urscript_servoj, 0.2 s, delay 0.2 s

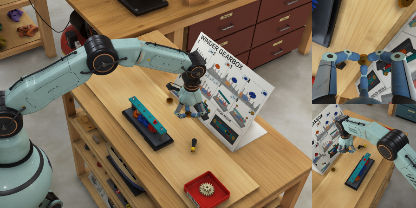R joints 24 51 57 4 65 -18, 585 -266 65, 0 1 -100, 99 -14 -1, 22, tips 0 -19 132, 16 9 131, -17 10 131. Torso joints 279. Base. Camera -289 -1022 1222, 49 53 -69, 75 -66 2
servoj([0.4224, 0.8925, 0.9972, 0.0676, 1.1383, -0.3105])
rq_move(215)
set_thumb([0.000, -0.019, 0.132])
set_index([0.016, 0.009, 0.131])
set_middle([-0.017, 0.010, 0.131])
set_torso([0.279])
set_base([0.000, 0.000, 0.0000])

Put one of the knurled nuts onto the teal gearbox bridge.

servoj([0.4976, 0.6102, 1.4440, 0.0832, 0.9827, -0.4039])
rq_move(243)
set_thumb([0.000, -0.013, 0.128])
set_index([0.008, 0.005, 0.126])
set_middle([-0.008, 0.004, 0.126])
